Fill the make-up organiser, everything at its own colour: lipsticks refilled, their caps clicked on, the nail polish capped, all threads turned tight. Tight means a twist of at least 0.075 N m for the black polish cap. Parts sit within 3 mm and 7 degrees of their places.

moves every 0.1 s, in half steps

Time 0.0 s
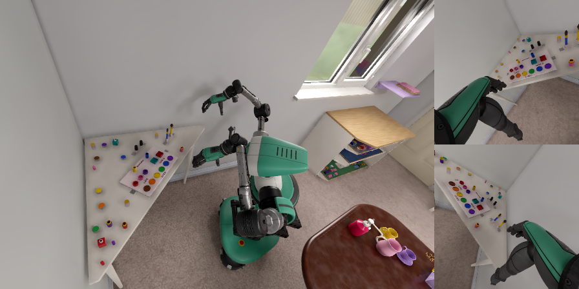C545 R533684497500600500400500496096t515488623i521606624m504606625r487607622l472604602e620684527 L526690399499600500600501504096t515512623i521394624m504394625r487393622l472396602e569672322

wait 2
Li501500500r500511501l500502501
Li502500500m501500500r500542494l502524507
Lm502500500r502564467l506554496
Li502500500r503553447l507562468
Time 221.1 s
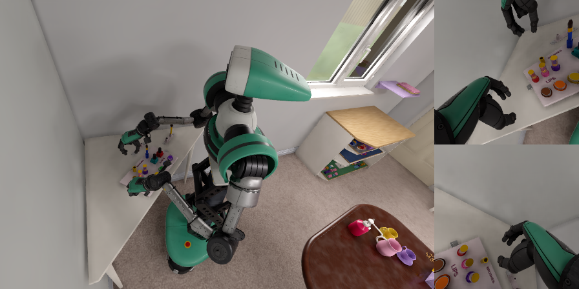C545 R431706413500600498403500475032t515523624i524570625m506570625r490540566l479539559e512686478 L455719367499600501596501472038t515479625i524427626m506427626r490460566l479461560e542679303

R492468433500448498500e434474504
R493458427500438500500e421464506
R497448428500432500500e418458503
R499446438500434500500e422452504
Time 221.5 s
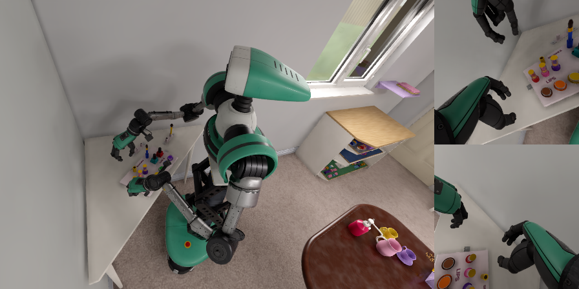C545 R430698400501600500420501440032t515523624i524570625m506570625r490540566l479539559e497679478 L455719367499600500596501472038t515479625i524427626m506427626r490460566l479461560e542679303

R500448451500440502500e429450506
R501454465500450502500e445454507
R503466478498464502500e462466504
R501478488498482500500e479478504
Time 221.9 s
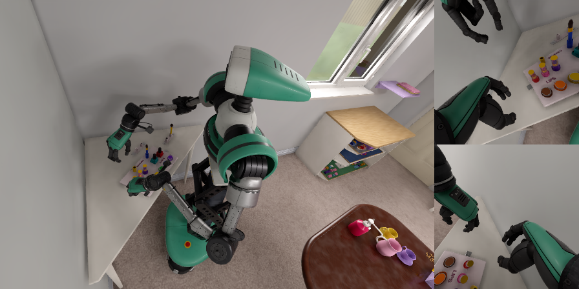C545 R430689392499600500448500415032t515523624i524570625m506570625r490540566l479539559e485670479 L455719367499600501596501472038t515479625i524427626m506427626r490460566l479461560e542679303

R501494496498494500500
hold
hold
R505504515500506500500
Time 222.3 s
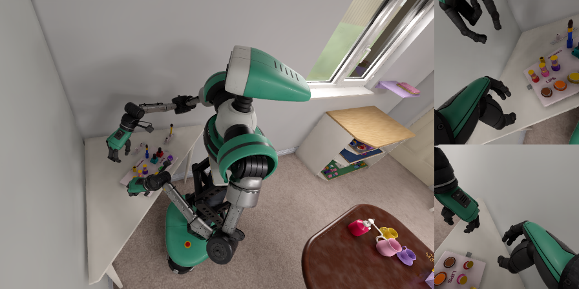C545 R430688391499600500449499414032t515523624i524570625m506570625r490540566l479539559e484669480 L455719367499600501596501472038t515479625i524427626m506427626r490460566l479461560e542679303

R511510533500514500500
R521520556500522500500
R529524574500530502500
R533528587500536502500
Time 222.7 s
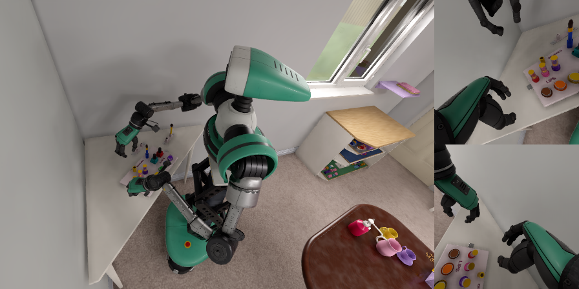C545 R435693404499600499434499425032t515523624i524570625m506570625r490540566l479539559e492670490 L455719367499600501596501472038t515479625i524427626m506427626r490460566l479461560e542679303

R534530591502536500500
R534532591502536500500
R534530591502538500500
R534528591500538500500
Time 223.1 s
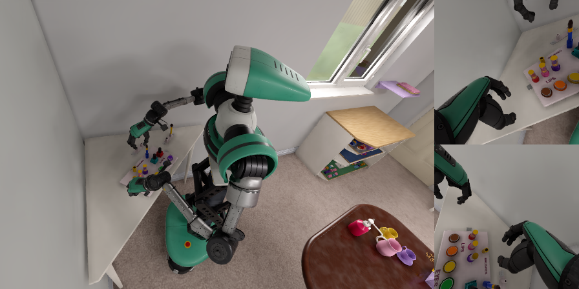C545 R442699424498600500416498446032t515523624i524570625m506570625r490540566l479539559e508666506 L455719367499600501596501472038t515479625i524427626m506427626r490460566l479461560e542679303

R534528591500538502500
R534526591502538502500e570446556
R534524591502538500500e565440549
R534522589500536500500e561436541
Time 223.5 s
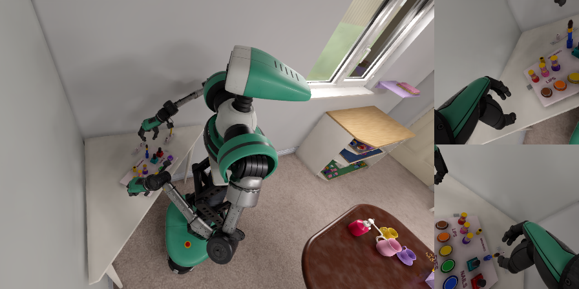C545 R448704440497600500405497468032t515523624i524570625m506570625r490540566l479539559e523654518 L455719367499600501596501472038t515479625i524427626m506427626r490460566l479461560e542679303

R533522587500536500500e565448530
R533520587500536500500e583474513
R532516591502538502500e601494497
R535516595502538502500e613508479
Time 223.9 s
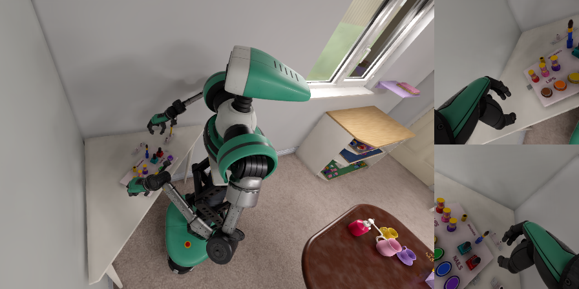C545 R455708461495600500400495497032t515523624i524570625m506570625r490540566l479539559e540647521 L455719367499600501596501472038t515479625i524427626m506427626r490460566l479461560e542679303

R535514597502538500500e625526459
R535512597502538500500e629546431
R535510595500540500500e623554412
R535512593500540502500e603552401
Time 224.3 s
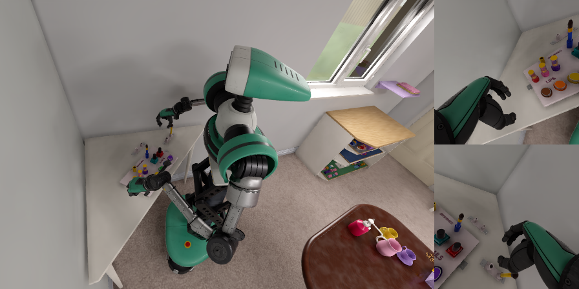C545 R462710481495600501403495524032t515523624i524570625m506570625r490540566l479539559e565654509 L455719367499600501596501472038t515479625i524427626m506427626r490460566l479461560e542679303

R534516591500538502500e582552395
R532522589500536500500e559552394
R532528582500534500500e536538418
R524536558500526500500
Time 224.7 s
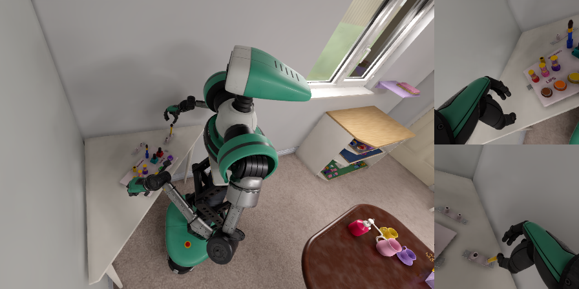C545 R469714497494600502411494545032t515523624i524570625m506570625r490540566l479539559e579663489 L455719367499600501596501472038t515479625i524427626m506427626r490460566l479461560e542679303

R513540533500516500500
R503526513
R501514504
hold
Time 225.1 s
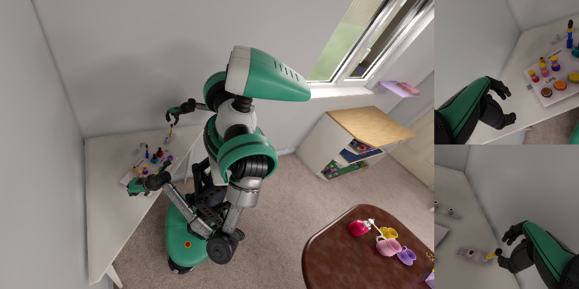C545 R470720502494600502415494552032t515523624i524570625m506570625r490540566l479539559e579665486 L455719367499600501596501472038t515479625i524427626m506427626r490460566l479461560e542679303

hold
hold
R500510498
R500520500
R500532500
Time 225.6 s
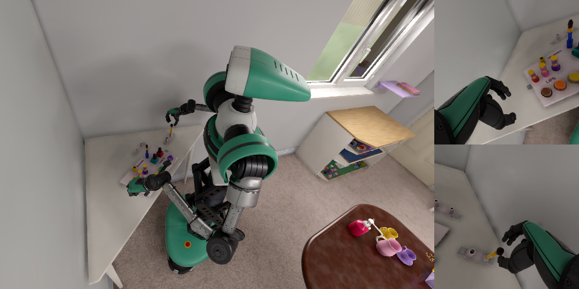C545 R470722502494600502415494552032t515523624i524570625m506570625r490540566l479539559e579666485 L455719367499600501596501472038t515479625i524427626m506427626r490460566l479461560e542679303

R500540500t500503500i500498500m500497500
R500546500t500504500i500496500m500496500
R500544500t500504500
R500542500t500503499i500499500
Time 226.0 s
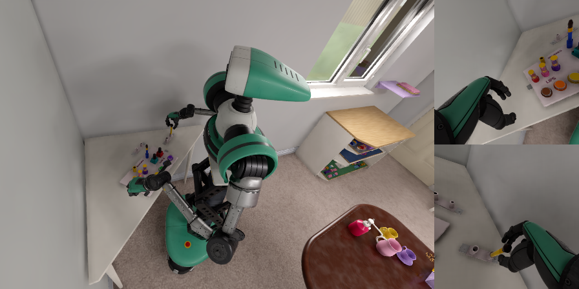C545 R470731502494600502415494552025t515527624i524567625m506567625r490540566l479539559e578668483 L455719367499600501596501472038t515479625i524427626m506427626r490460566l479461560e542679303

R502536500t501508498i499497499m500496498r500500498l500501498
R500526500t500504500i500496500m500495500r499500500l500501500
R500516500t500501501r500500501l500500501
Rt499500501m500497501r500500501
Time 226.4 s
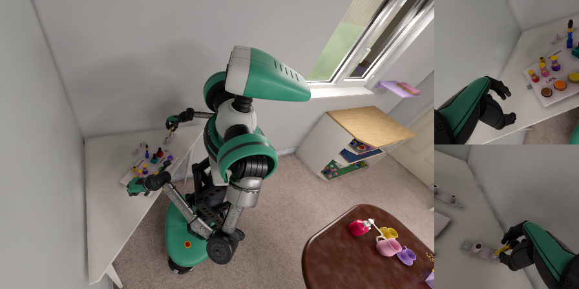C545 R470737502494600502415494552016t515531624i524563625m506562625r490540566l479539559e577670481 L455719367499600501596501472038t515479625i524427626m506427626r490460566l479461560e542679303

R500502500t500502500i500496500m500495500
Rt500504500m500495500
Rt500504500i500496500m500495500
Rt500504500i500496500m500495500
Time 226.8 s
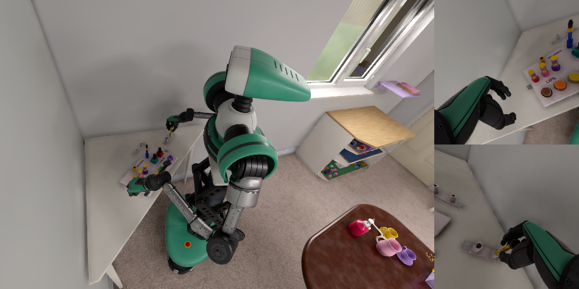C545 R470738502494600502415494552009t515534624i524560625m506557625r490540566l479539560e576670481 L455719367499600501596501472038t515479625i524427626m506427626r490460566l479461560e542679303

R500496500t500504500i500496500m500495500
R500484500t500499500i500496500m500499500
R500470500i500496500m500500499e506488509
R500460500i500496500e507484514
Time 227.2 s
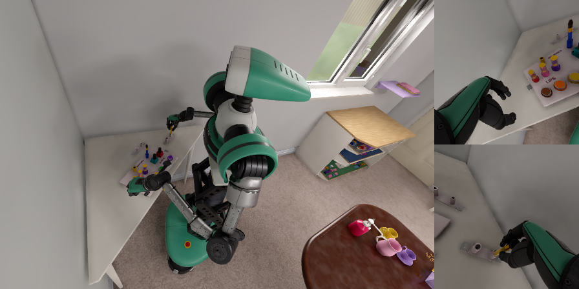C545 R470735502494600502415494552007t515533625i524555625m506555626r490540566l479539560e577669482 L455719367499600501596501472038t515479625i524427626m506427626r490460566l479461560e542679303

R501454496i500495500e509484514
R498446481500494500500t500508498i499498499m500496499r500500499l500500499
R494438462500488500500t501514496i498497498m500494498r500500497l501500497
R487440436500480500500t501512497i499499498m500495498
